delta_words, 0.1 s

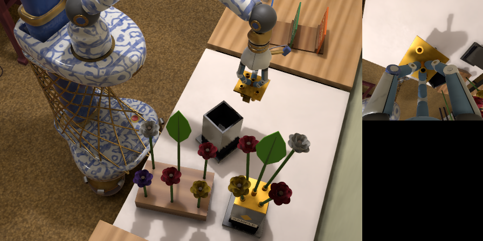R 222 990 781, 4 100 -4, -37 -3 -93, 9, tips 0 -12 145, 12 6 145, -10 5 145. Base. Camera 1239, 0 84 54, 100 0 0

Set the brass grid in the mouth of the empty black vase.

R left 25 up 14 near 26 cw 10 close 9t500515491i478487484m520491487
